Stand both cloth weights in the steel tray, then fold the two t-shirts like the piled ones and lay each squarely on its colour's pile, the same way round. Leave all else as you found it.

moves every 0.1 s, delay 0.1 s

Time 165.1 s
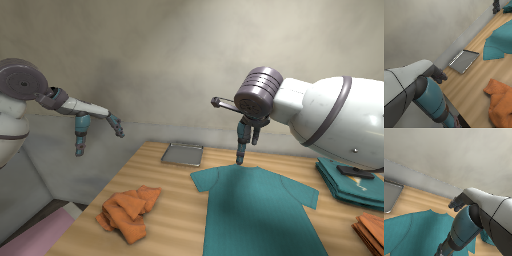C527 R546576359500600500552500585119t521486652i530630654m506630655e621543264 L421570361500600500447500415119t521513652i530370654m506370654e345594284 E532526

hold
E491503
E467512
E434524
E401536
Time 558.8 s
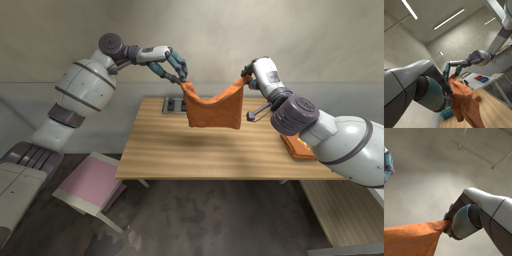C548 R551573381487553584492415552000t521550653i531564655m506562655e654590257 L487576379567574494426567506000t521452653i530431655m506433654e384599299 E500548

hold
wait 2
L500498500t501491497i500507498m500503499
L500497500t502482493i500513495m500506497
L500497500t503473489i499519492m500509496
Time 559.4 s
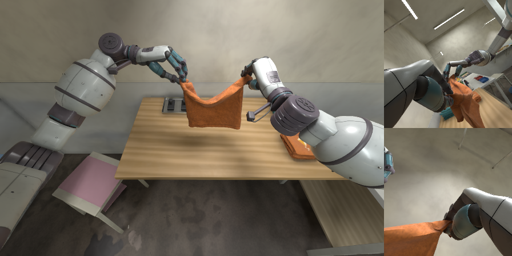C548 R551573381487553584492415552000t521550653i531564655m506562655e654590257 L487575379567574494426567506000t522451653i530432655m506434654e384599299 E500548

Lt503473489
hold
Lt504473489i500519492
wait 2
R500500499 L499500499500496500500
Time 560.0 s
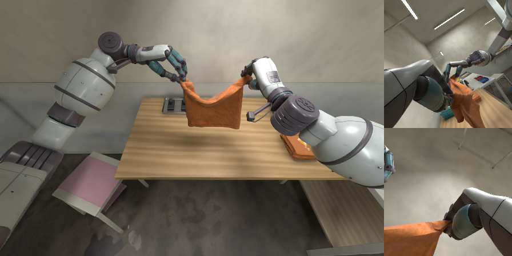C548 R551573381487553584492415552000t521550653i531564655m506562655e654590257 L487575379567574494426567506000t521450653i529432655m505435654e384598299 E500548

R500501498 L498501498500492500500
R499501497501501500500 L496501497501488499500
R499501496502501500500 L495501496501485498500e477505476
R499502496 L495501495501484498500
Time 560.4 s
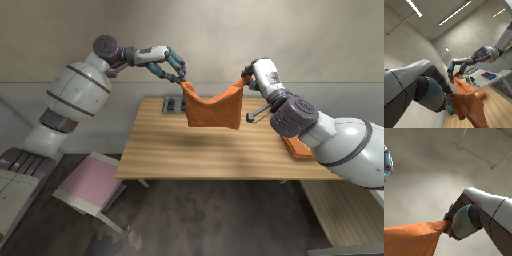C548 R551574380488552585493415551000t521550653i531564655m506562655e654590256 L486575379567574504426567497000t521450653i529432655m505435654e380600294 E500548

R499502496501500500500 L495501495500484498500
R499503496501501500500 L496503495500484498500
R499502497502501500500 L496502496501484499500
R499502496 L496502496501484499500
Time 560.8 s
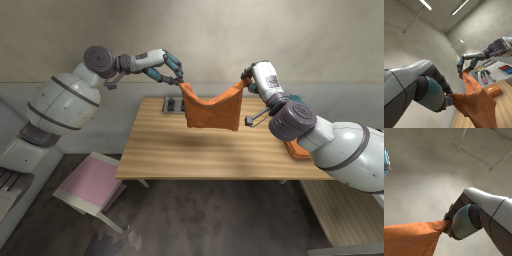C548 R551575379488550586493413550000t521550653i531563655m506562655e654592255 L484576377566573520430569479000t521450653i529432655m505435654e370601284 E500548

R499502496501501500500 L496502495501484498500
R499503496501501500500 L497502494501484498500
R499503496501501500500 L497502494501484499500e479487483
R500502496501501500500 L497502495501484499500
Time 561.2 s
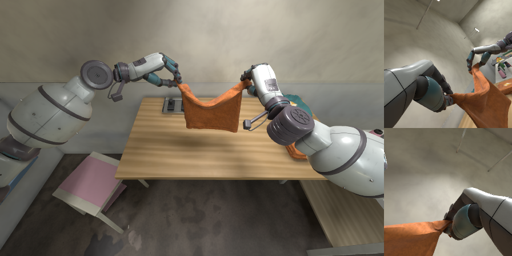C548 R550576377489548587494413548000t521550653i531563655m506562655e654594254 L482577376560571536439570464000t521450653i529432655m505435654e361599275 E500548

R500503496501501500500 L498502495500484498500
R499503496502500500500 L498502495500484498500
R499503496502500500500 L498503495501484499500
R499503495502501500500 L498503495502483500500
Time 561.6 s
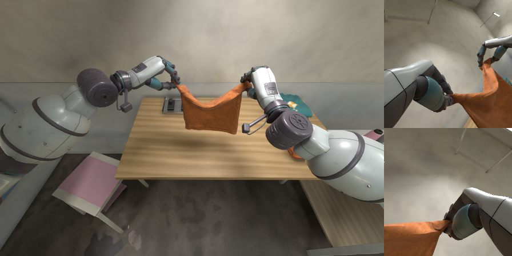C548 R550577375490546588494411546000t521550653i531563655m506562655e653595252 L481578374550569551452572450000t521450653i529432655m505435654e360605267 E500548

R499503495 L498503496502483500500
R499503495502501500500 L497503496501483500500
R499503495502501500500 L497503496501483500500
R499503495502501500500 L498503495501483500500
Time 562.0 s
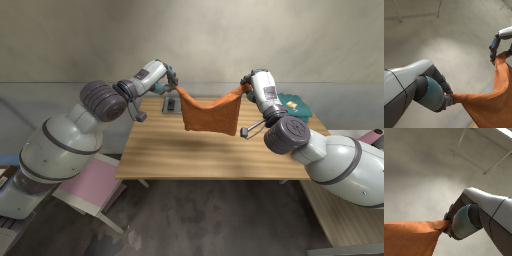C548 R550578373491544589495410543000t521550653i531563655m506562655e653598250 L479579372537568564465574442000t521450653i529432655m505435654e374623263 E500548

R500503495502501501500 L499504495501483500500
R500504495503500501500 L499504495501483500500
R499504495503500500500 L499504495501483500500
R499504495502501500500 L499504495501483500500e542526495
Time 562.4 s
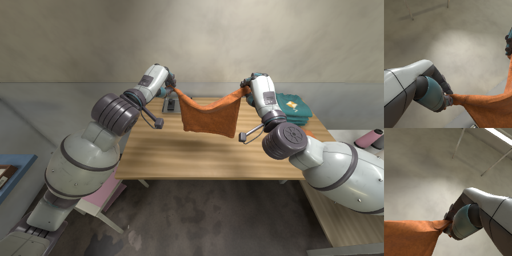C548 R549579370491540591496408540000t521550653i531563655m506562655e652600248 L478579370521566572481575437000t521450653i529432655m505435654e391637260 E500548

R499503495502501500500 L499505495501483500500e542523496
R500503496 L499505495501484501500
R500504496501500500500 L500504496500486501500
R500502497502500500500 L501503497500490501500
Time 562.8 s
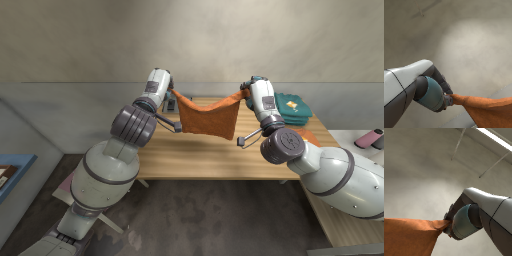C548 R549581368492538592497408538000t521550653i531563655m506562655e652602246 L477580368505564576496577436000t521450653i529432655m505435654e407645258 E500548

R499502498 L501504498500493500500
R499501499 L500503500500496500500
hold
L500500500500499501500
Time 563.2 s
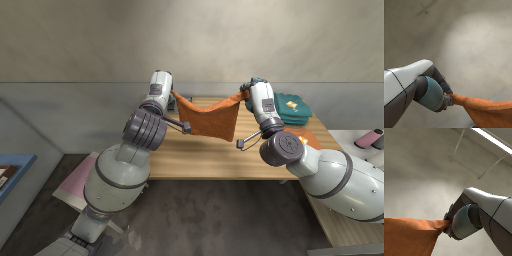C548 R549581368492537593497407537000t521549653i531563655m506562655e651602246 L477581368500564577500577436000t521450653i529432655m505435654e412647257 E500548

L500500500
hold
hold
hold
hold
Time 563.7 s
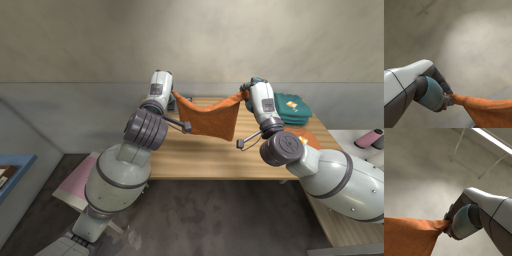C548 R549581368492537593497407537000t521549653i531563655m506562655e651602246 L477581368499564577500577436000t521450653i529432655m505435654e413648257 E500548

hold
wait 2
L498500500
L496500500
R500500500500501500500 L495500500
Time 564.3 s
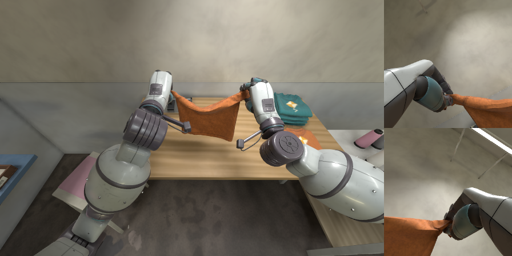C548 R549581368492537593497407537000t521549653i531563655m506562655e651602246 L476581368499564577500577436000t521450653i529432655m505435654e412647257 E500548

L495500500
L495500500
L495500500
L496500500
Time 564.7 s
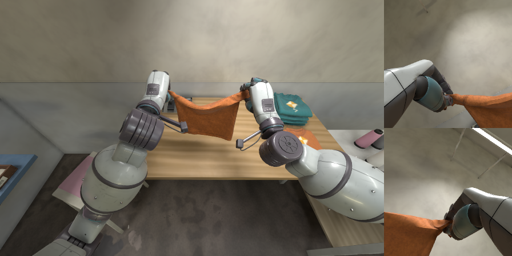C548 R549581368493537593497407537000t521550653i531563655m506562655e651603246 L474581368499564577500577436000t521450653i529432655m505435654e411647256 E500548

L496500500
L495500500
L495500500
L495500500
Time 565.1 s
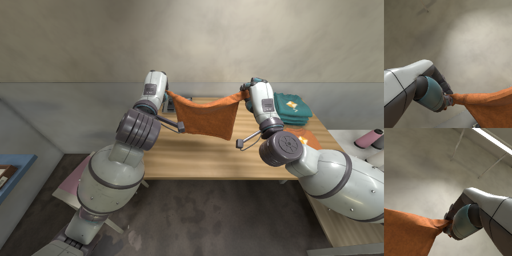C548 R549581368493537593497407537000t521550653i531563655m506562655e651603246 L472581368499564577500577436000t521450653i529432655m505435654e409647255 E500548

L495500500
L496500499
L496500499
L495500500
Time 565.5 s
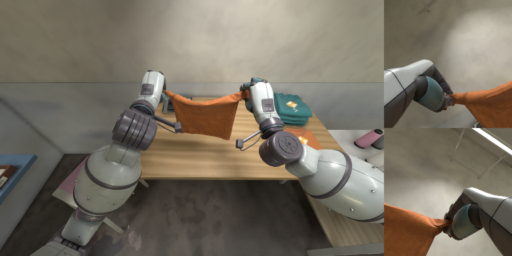C548 R549581368493537593497407537000t521550653i531563655m506562655e651603246 L470581368499564577500577436000t521450653i529432655m505435654e407647255 E500548

L495500500
L495500500
L496500500e493497500
L496500500e493497500
